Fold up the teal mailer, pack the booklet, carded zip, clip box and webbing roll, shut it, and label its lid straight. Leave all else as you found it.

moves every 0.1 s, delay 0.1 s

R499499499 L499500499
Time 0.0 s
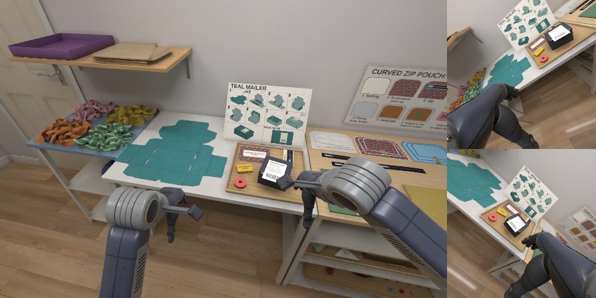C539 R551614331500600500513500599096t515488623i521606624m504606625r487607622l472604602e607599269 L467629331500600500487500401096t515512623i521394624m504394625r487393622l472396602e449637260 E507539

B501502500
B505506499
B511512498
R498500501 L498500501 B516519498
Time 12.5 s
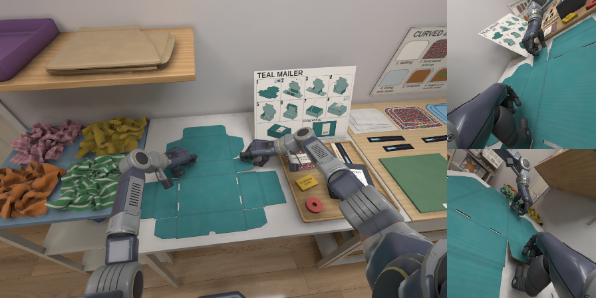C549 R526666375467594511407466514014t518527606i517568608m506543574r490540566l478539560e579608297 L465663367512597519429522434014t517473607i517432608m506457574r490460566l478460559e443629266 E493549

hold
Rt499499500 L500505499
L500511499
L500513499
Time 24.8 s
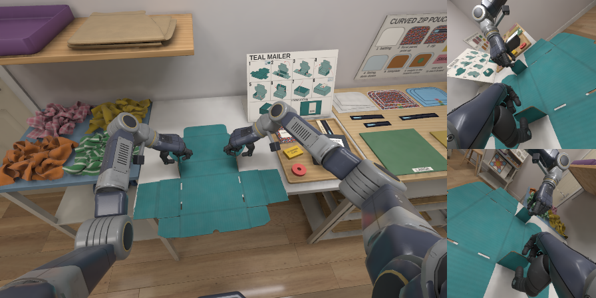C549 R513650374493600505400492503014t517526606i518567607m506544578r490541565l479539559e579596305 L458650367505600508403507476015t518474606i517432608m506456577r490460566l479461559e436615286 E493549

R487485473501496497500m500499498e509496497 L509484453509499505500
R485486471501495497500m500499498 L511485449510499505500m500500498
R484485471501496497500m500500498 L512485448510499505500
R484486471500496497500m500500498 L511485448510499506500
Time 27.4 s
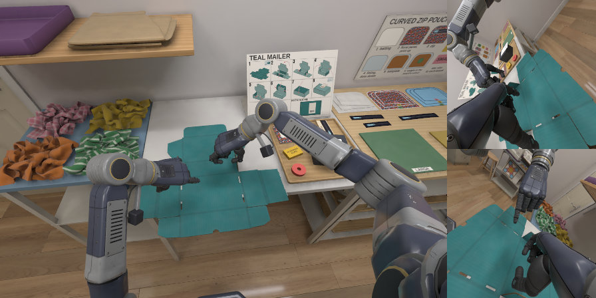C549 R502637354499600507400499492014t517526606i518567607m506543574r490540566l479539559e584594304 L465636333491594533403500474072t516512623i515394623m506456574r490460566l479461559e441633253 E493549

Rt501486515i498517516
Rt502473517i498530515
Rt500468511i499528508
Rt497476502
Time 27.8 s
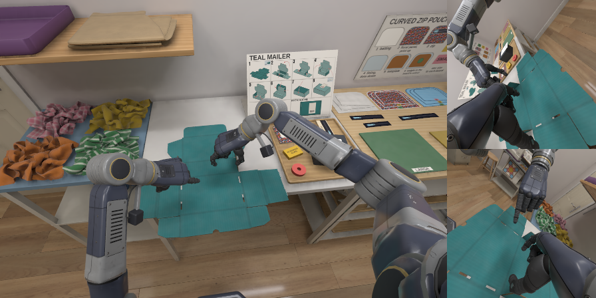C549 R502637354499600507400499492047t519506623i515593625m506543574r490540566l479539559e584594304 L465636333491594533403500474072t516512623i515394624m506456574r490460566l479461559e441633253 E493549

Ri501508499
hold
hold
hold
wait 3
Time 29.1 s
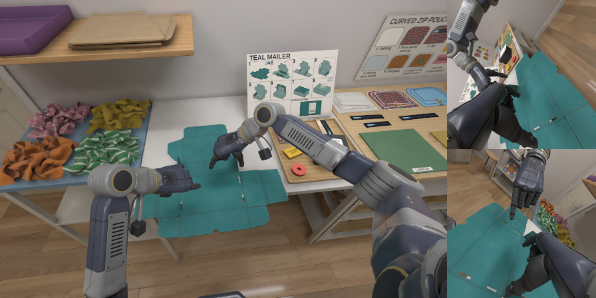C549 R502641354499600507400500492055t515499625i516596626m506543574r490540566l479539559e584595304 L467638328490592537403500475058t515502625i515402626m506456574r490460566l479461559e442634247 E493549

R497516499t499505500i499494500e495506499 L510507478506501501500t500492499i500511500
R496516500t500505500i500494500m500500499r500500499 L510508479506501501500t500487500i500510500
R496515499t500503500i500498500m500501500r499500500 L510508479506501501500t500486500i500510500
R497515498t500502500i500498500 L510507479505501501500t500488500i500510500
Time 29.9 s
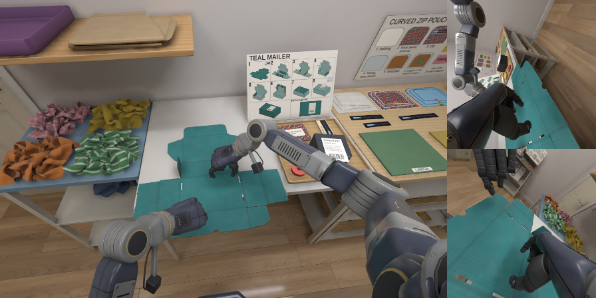C549 R499656354500600507400500492036t515512625i515582626m506543573r490540565l478539559e580601303 L476645311488584554402500478018t515475625i515429626m506456574r490460566l479461559e444632214 E493549

R496515499 L510507479506501501500t500496499i500507498m500500499
R498515499m500500501 L510508479506501501500t500498500i500504500m501500500
R498513499e497502500 L511512481506501502500t500499499i500504499m501500500
R499511499 L511519484506502502500t500494498i501508498m500500498r500500498l500500498
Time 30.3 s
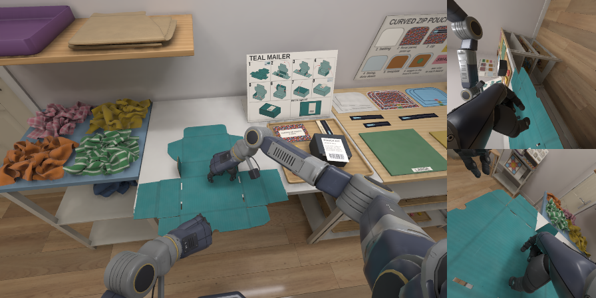C549 R498663354500600507400500492039t515510625i515584626m506543574r490540566l479539560e577604302 L480648302487578561402500479008t515470624i515438625m507456574r490460566l479461559e443624198 E493549

R501512499 L513531489507504501500t499500500i500502500m499500500r500500501l501500500
R501516499 L513540496507504501500t500496499i501504499m499500499r500500499l500500499
R501516500t500501500 L510538507505503501500t499501501i499495501m500500501r500500501l500500501
L506529517t500499500i500501500
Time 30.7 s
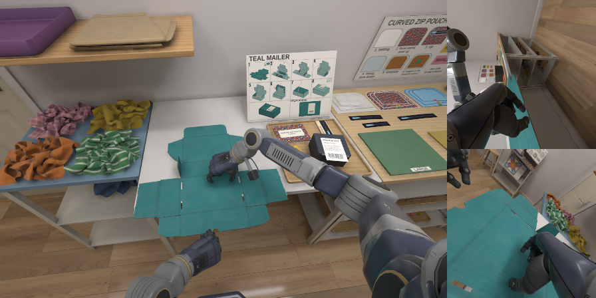C548 R497664356499600508400499492040t514508624i515582625m506544574r490540566l479539560e576604304 L486663300489571569401500484002t515467623i516443624m506456573r490460565l479461559e438619192 E493549

Ri500503500 L502512525500499500500t500495499i500504499m500500498r500500498l500500499
Rt501503500i500504500 L499495527500497500500t500501501i499497501m500500501r500500501l500500501
Rt501504500 L498483522t500502501i499495501m500500501
R502516500i500505500 L497476517500499499500i499493501
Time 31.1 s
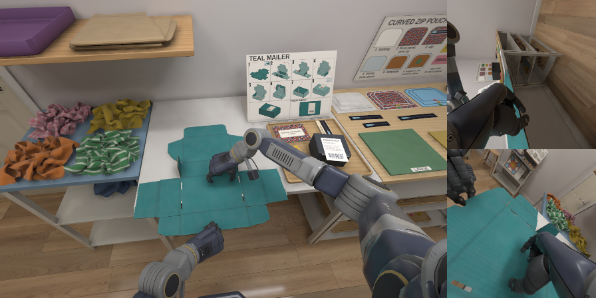C548 R497663356499600507400500492040t515508624i515582625m506544574r490540566l479539560e576604304 L487666309487571570402499482001t518465624i516442625m506456573r490460565l478461559e439625200 E493549

L497473518t495502501
Rt501503501 L496474522501499500500i499497501
Rt501504501i501504501 L496479527502499500500t495501500i499496501
L495485530503500501500
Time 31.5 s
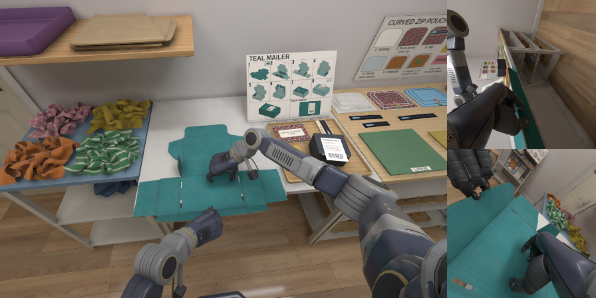C548 R497663356499600508400500492040t515509624i515583625m506544574r490540566l479539560e576604304 L486656316487570570402500482005t515468625i516440625m506456574r490460566l478461560e441628206 E493549

L494492532506500501500
Ri501504501 L495498532508500501500i499496501
L495505531509499502500t499499500
L495512529508499502500t501499500i498496501
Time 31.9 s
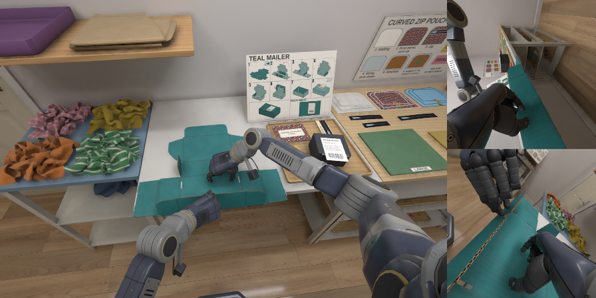C548 R497663356499600508400500492039t515509624i515583625m506544574r490540566l479539560e576604304 L485653329486563576402500482006t513469625i516439625m506456574r490460566l478461560e442632216 E493549

L495518523506500501500t502499500
Ri501505501 L496521518i499496501
L495519513501499501500
Ri502504500 L494516510i498491503
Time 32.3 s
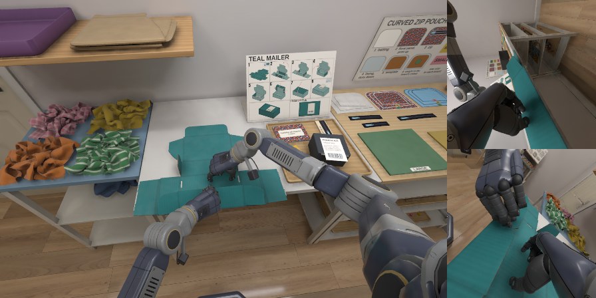C548 R497664357499600508400499493038t514510624i514584626m506544574r490540566l479539560e576604305 L484657337486556581402501482004t514468625i516443624m506456574r490460566l478461560e441633221 E493549

Rt501504500i502500500 Li498490503
Rt502509500i502493500m500500497r500501498l500500498
Rt502515499i503487499r500500497 Li497488503
Rt502512499i502489499m500500497r500500497l500500497 Lt501499499i497487503
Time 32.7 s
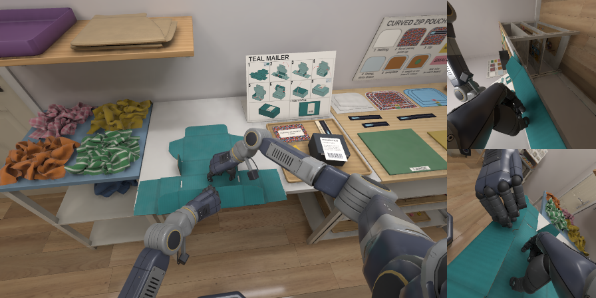C548 R497664357499600508400500493039t514510624i513584626m506544572r490541565l479539559e576604305 L485657337486555582402502482004t514468625i516443624m506456574r490460566l478461560e441633222 E493549

Rt502510500i502491500m500500497r500500497 Lt502499499i497486503
Rt502508500i502494500m500500497r500500497l501500498
Rt502506500i502496500m500500497r500500497l501501498 Lt500500501i497485504
Rt502505500i502498500m500500497r500501498l500501498 Lt500498500i499495502r500500499l501500499
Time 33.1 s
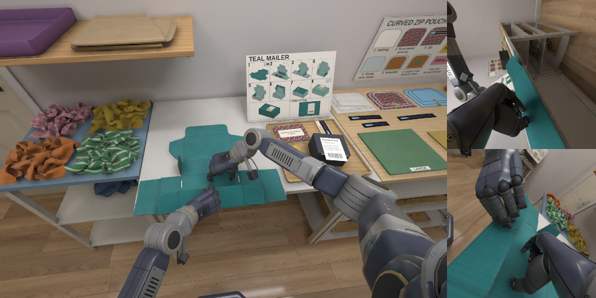C548 R497664357499600508400500492039t513509624i513582625m506544569r490540561l479539556e576604305 L485657337486555582402502482003t516467624i516442624m506456574r490460566l478461560e442633222 E493549

Rt502504500m500500499 Lt500494499i500502500m500500498r500500497l501500498
Rt502503500i502499500m500500501r500501501l500500501 Lt500493498i500504499m500500497l501500497
Ri502500501m500500503r500500502 Lt500496499i500501500m500500497r500500497
Rt502502501m500500503r500500503l500499502 Lt500501500i500498501m500500497r500500497l500500497
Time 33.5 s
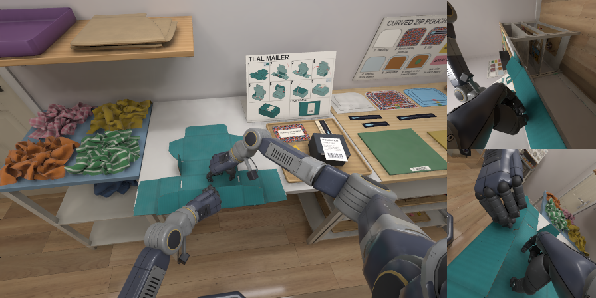C548 R497664357499600508400500492039t513509624i514583625m506544568r490541560l479540555e575604305 L485657337487555582402502483000t515462623i516445623m506456572r490460564l479461558e441633222 E493549

R501516500499499499500m500500503l500499502 Lt500503501m500500497
Rr499500502 Lt500504501i499496502r500499499l500499499
Ri501500500m500500502l500500501 Li499496502m500501500
Rt501501500r500500501l500500501 Lt500503501i499495502m500500501r500500501l500500501
Rr500500501 Lm500500502r500500502l500501502
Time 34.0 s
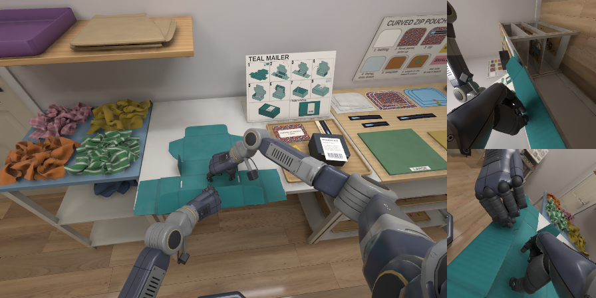C548 R497664357499600509400500492039t514509624i514583625m506544572r490541563l478539557e575604305 L485657337486555582402502483000t515464623i516445624m507457569r490459561l479460556e441633222 E493549

Rm500500501 Lt500502501m500500502
Ri502501501l501500501 Lr499500502
L492513506497499501500m500500502l500500501
Rr500500501 L494500496494499501500r500500501
L496487482491499500500t500502500
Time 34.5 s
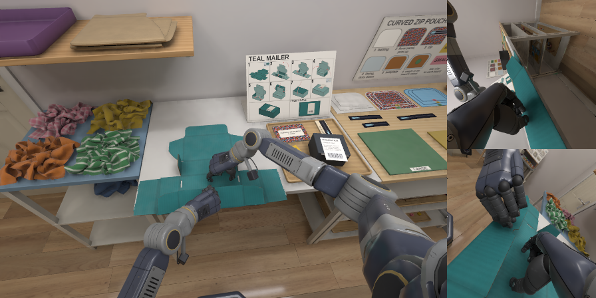C548 R497664357499600509400500492039t514509624i514582625m506544573r490541564l479539559e575604305 L484657336486557581402501482001t515465624i516441625m507456572r490460564l478461558e441633221 E493549

R502516499 L494484469490499499500t500502500i500498500m500500502r500500502l500500502
L487490463489499499500i500498500e505491472
L475499467491500499500
L465505475495500499500
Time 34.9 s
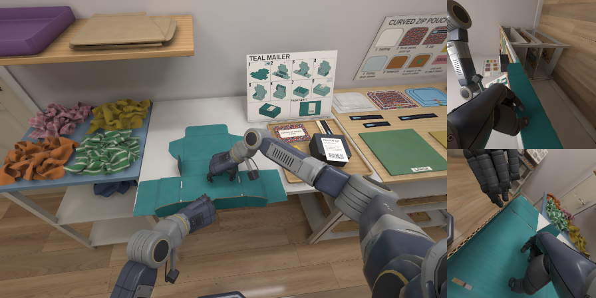C548 R497663356499600508400500492040t515508624i514582625m506544573r490541565l479539559e576604303 L480652321486568572402500481005t515467624i516439625m507456574r490460566l478461560e443631212 E493549

L459509482497499499500l501500500
L455510487499497500500
L454509491500494500500
L457507493499491500500i500501500
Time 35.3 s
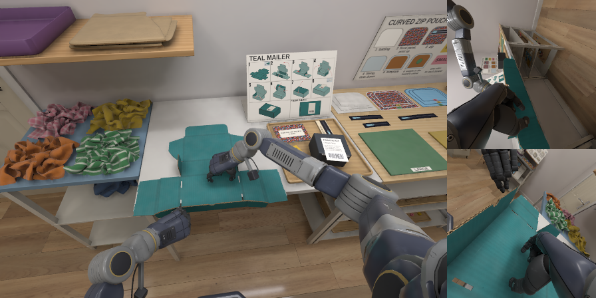C548 R497663356499600508400499492039t515508624i514582625m506544573r490541565l479539559e576604303 L461655314485570570402500478005t515467624i516438625m507456575r490460566l479461560e445626201 E493549

L474505497
L492502500500498501500
hold
hold
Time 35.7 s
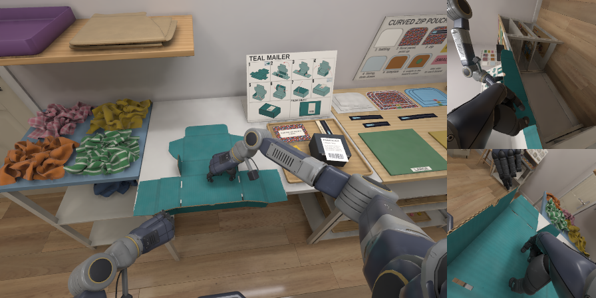C548 R497663356499600508400499492039t515508624i514582625m506544573r490541565l479539559e576604303 L452657312480570568404500472005t515467624i516439625m507456575r490460566l479461560e447624198 E493549

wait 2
L499501502
L499502503
L500502503
hold
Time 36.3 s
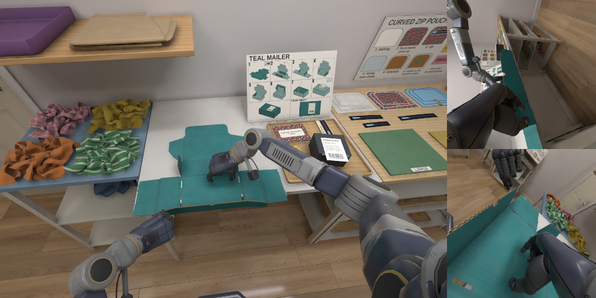C548 R497663356499600508400499492039t515508624i514582625m506544573r490541565l479539559e576604303 L452657312480570568404500472005t515467624i516439625m507456575r490460566l479461560e446624198 E493549

hold
L499501503
L495499512
L491498522499501500500
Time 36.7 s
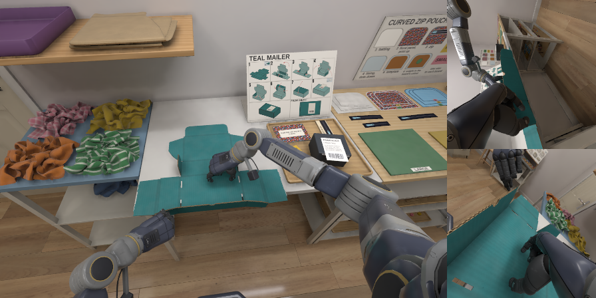C548 R497663356499600508400499492039t515508624i514582625m506544573r490541565l479539559e576604303 L451657314480570568404500472005t515467624i516439625m507456575r490460566l479461560e446624199 E493549

L491497526498502499500
L493497527497501499500
L499496527495500499500i499499500
L506494527492500498500
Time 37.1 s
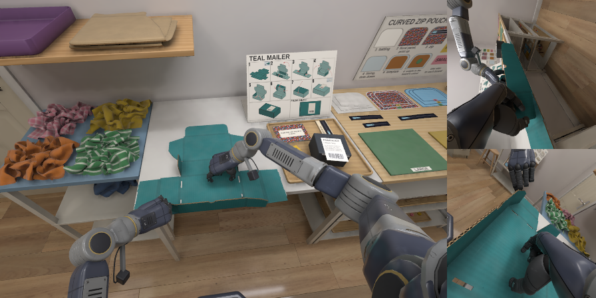C548 R497663356499600508400499492039t515508624i514582625m506544573r490541565l479539559e576604303 L448655324482573566404500473004t515467624i516440625m507456575r490460566l479461560e446631212 E493549

L512494525489500496500
L517494521487500496500i499497501
L522495517487500496500i499495501
L528498512487500496500i498491502
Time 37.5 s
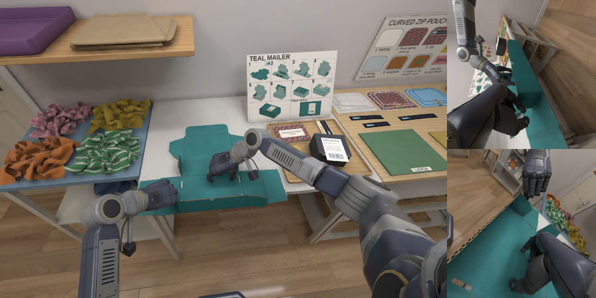C548 R497663356499600508400500492040t515507624i514581625m506544573r490541565l479539559e577604303 L454652333485584553404500473000t515467624i517448623m507456575r490460566l479461560e446635231 E493549

L529502505489500498500i498490502
L526504498491500498500i499494501
L523505492493500498500i499496501
L521506488494500498500
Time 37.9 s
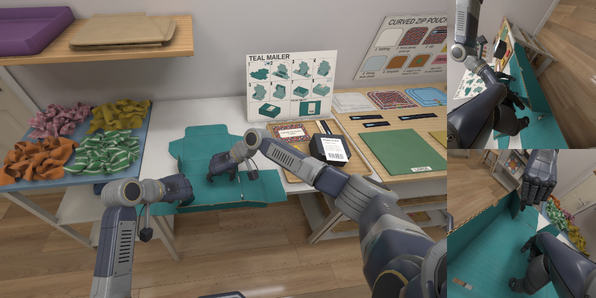C548 R497663356499600508400499492039t515508624i514582625m506544573r490541565l479539559e576604303 L466653333489592539404500473006t515467624i515436626m507456575r490460566l479461560e445635241 E493549

L517509485496500499500i500499500
L514509484497500499500i500501500
L507505490i500502499
L502502497
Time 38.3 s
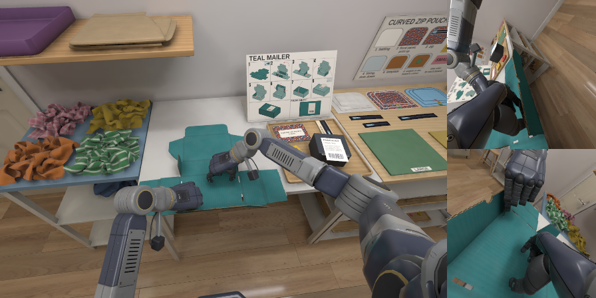C548 R497663356499600508400499492039t515508624i514582625m506544573r490541565l479539559e576604303 L473657327491594533404500473007t515467624i515435626m507456575r490460566l479461560e444635237 E493549

Li500502499
Li500502500
hold
Li500502500
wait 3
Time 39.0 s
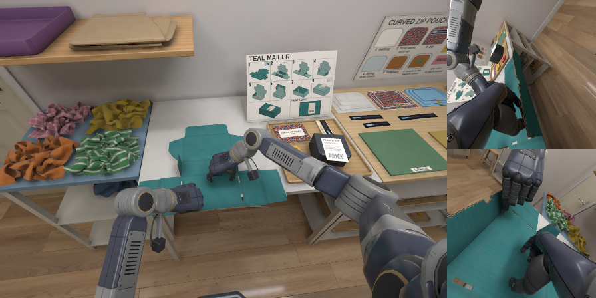C548 R497663356499600508400499492039t515508624i514582625m506544573r490541565l479539559e576604303 L473657326491594533404500473005t515468624i515439626m507456575r490460566l479461560e444635236 E493549

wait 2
L499499501
L496486502
L493472503501500500500
L493469502502500501500
L497474496503500501500
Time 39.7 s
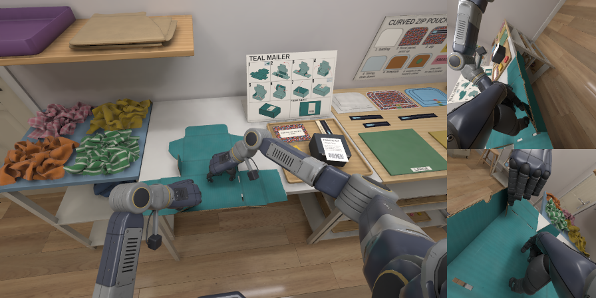C548 R497663356499600508400499492039t515508624i514582625m506544573r490541565l479539559e576604303 L472650327491594534404500474005t515468624i515439626m507456575r490460566l479461560e445635238 E493549

L510489482507501502500
L523504470510502503500
L527511468511503503500
L524516474511504503500
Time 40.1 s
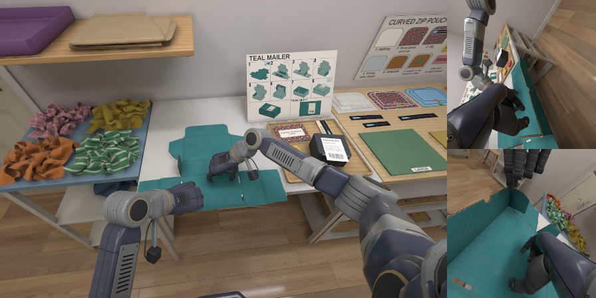C548 R497663356499600508400499492039t515508624i515582625m506544573r490541565l479539559e576604303 L476644319489589544403500475005t515468624i515439626m507456575r490460566l479461560e443635229 E493549

L519528491510505502500
L513535508507506501500
L505519517502505500500
L499498521498502499500
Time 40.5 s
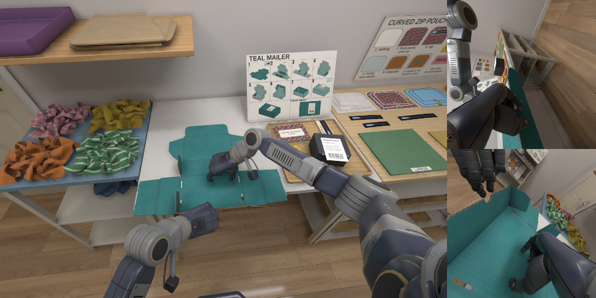C548 R497663356499600508400500492039t514508624i514582625m506544573r490541565l479539559e576604304 L484655315489582557402500482005t515468624i515439626m507456575r490460566l479461560e438632216 E493549

L498489523496500499500
L497487520495500499500
L493482505496500499500i500499500
R503513498 L488477491496499499500
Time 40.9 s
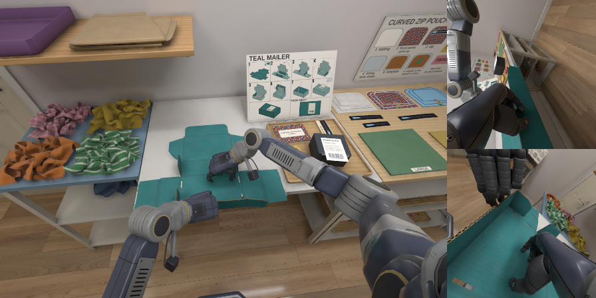C548 R497663356499600508400499492039t515508624i514582625m506544573r490541565l479539559e576604303 L484652323491584553401500484005t515468624i515440625m507456575r490460566l479461560e442635227 E493549

R507498498 L480474494494498499500
R512480496502500499500 L473473506493497499500
R516464494506501500500t500499500m500500501r500499501l500500501e527491491 L476480520493499499500
R521460489509502500500e533490486 L484489529493501499500
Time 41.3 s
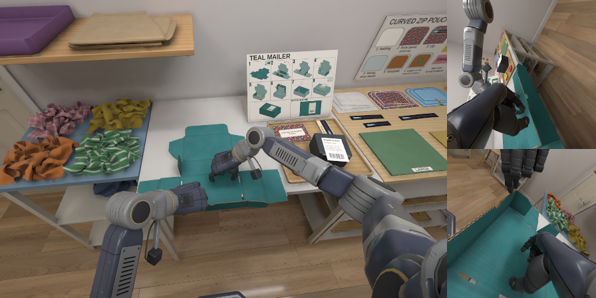C549 R500660354500600509400500492038t515510624i515584625m506544573r490541565l479539559e580603301 L476641321492588546402500481005t515468624i516439625m507456575r490460566l479461560e444635233 E493549

R523461486510502501500m500500501e531493482 L489494536494501499500
R522465488509502501500e527494482 L491497538495502499500
R513480493505501500500 L495499524
L498500508
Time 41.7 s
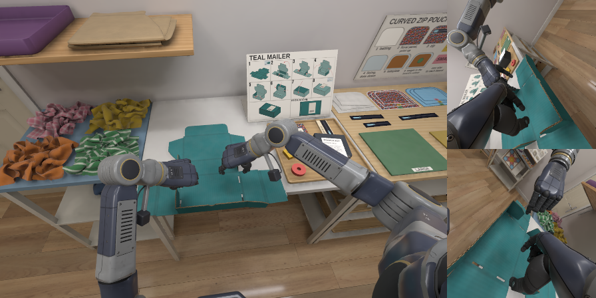C549 R509642350499597523400500495039t515509624i515584625m506543574r490540566l479539560e593600293 L470638337494593537401500484005t515468624i516439625m507456575r490460566l479461560e446633255 E493549

hold
hold
hold
hold
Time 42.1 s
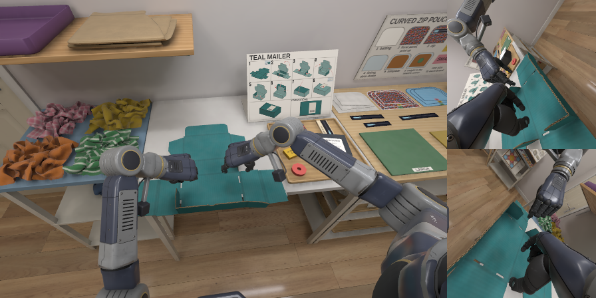C549 R510641350500597524400501495039t515509624i515584625m506543574r490540566l479539560e595599292 L470637339494593537401500484005t515468624i516439625m507456575r490460566l479461560e447632257 E493549

L500500498
R500500500 L499500497
L499500497
R499500499
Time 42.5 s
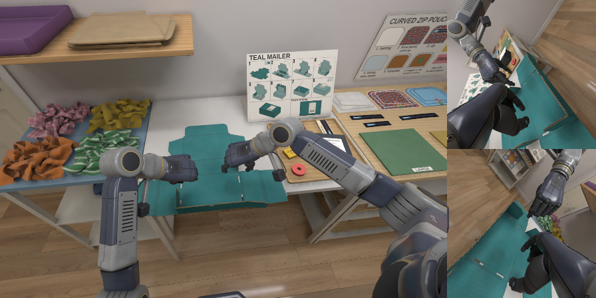C549 R510641350500597524400501495039t515509624i515584625m506543574r490540566l479539560e594599292 L470638338494593537401500484005t515468624i516439625m507456575r490460566l479461560e447632256 E493549

hold
hold
R508496490504501500500t501507500i500494500 L505505504499500500500t500507500i499493500
R517492482509502501500t501512500i500488500 L510510508497501499500t500515500i499485500
R521490479511502501500t501512500i500488500 L512511509497502499500t500522500i499478500
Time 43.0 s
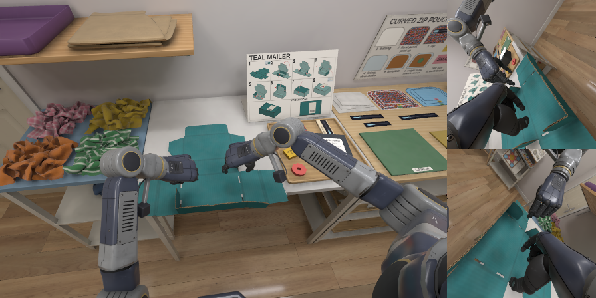C549 R512641348500596526400501496037t515510624i515582626m506543574r490540566l479539560e596600290 L471639339494593536401500484007t515469624i515437625m507456575r490460566l479461560e447632257 E493549

R520491478510502500500t500510500i500488500 L512512509497502499500i500484500
R519494477510502500500t499509500i500488500 L511512510497501498500
R518498475510502500500t500509500i500494500e514507456 L511512510497501498500
R518500472510503499500t500506500i500496499e512506451 L511512509497501498500
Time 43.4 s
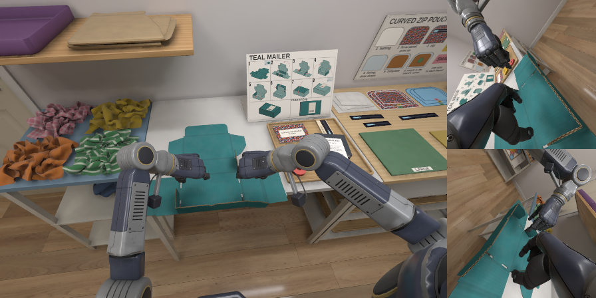C549 R520637340500591542400500499016t515524624i515567626m506543574r490540566l479539560e604604273 L476644343497595531401501486038t515490624i515417626m507456575r490460566l479461560e447631261 E493549

R518500471511503499500i501494498r500500499l500500499e508506445 L510512508498501499500
R518501471511503500500i500498500r500501500l500499500e506501442 L506515505499501499500
R518503472511503499500t500501499i500499500l501500500e510488444 L501518501
R514512473511503499500t500507498i500495499m500500498r500500499l500500499e512477451 L499520499
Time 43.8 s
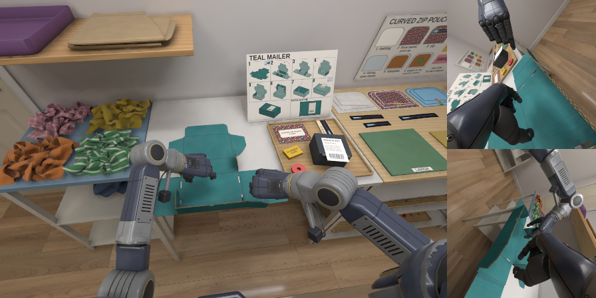C549 R529637328503582557400500504007t515530624i516560625m506543574r490540566l478539559e608606247 L480651347499596528401502488040t515491624i515416625m507456575r490460566l479461560e448630263 E493549

R509522475510502499500t500501500i500499500m500500501r500499500l500501500e514470465 L499520499
R503530483508502500500t500505499i500496499m500500499r500500499l500500499e511478485 L499520499
R499534492505501500500t500498501i500503501m500500501r500500501l500500501e504493501 L499519499
R495533502t500501500i500499500e499506512 L499516499
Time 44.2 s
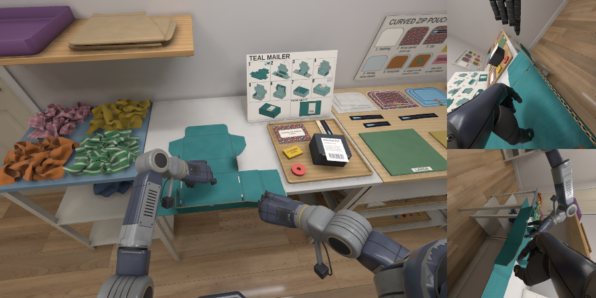C549 R533645319506572569400501508002t515534623i516558625m506543574r490540565l478539559e613596232 L481660348499596528401503488040t515491624i515416625m507456575r490460566l479461560e448631261 E493549

R493528510t500498501i500504501e498511520 L499513499
R496515517e501506525 L499515499
R500502523e504499529 L499518499t501498500
R499496526498500500500 L498519500
